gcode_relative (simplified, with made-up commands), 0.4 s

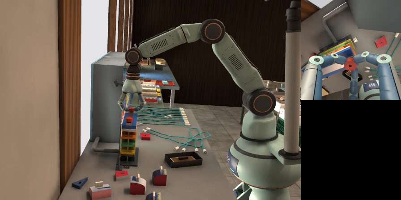R 535 -19 195, 0 1 -100, -82 -57 0, 24, tips 0 -21 132, 19 4 131, -11 17 131. Base. Camera 468 1254 577, -1 -97 -25, -100 0 7

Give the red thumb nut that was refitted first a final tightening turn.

G91 G1 X0.0 Y0.0 Z0.0 A0.0 B0.0 C0.0 S36.7
M100 (thumb) 0.0 -15.0 4.6
M100 (index) 16.7 4.7 5.2
M100 (middle) -11.6 14.8 5.5
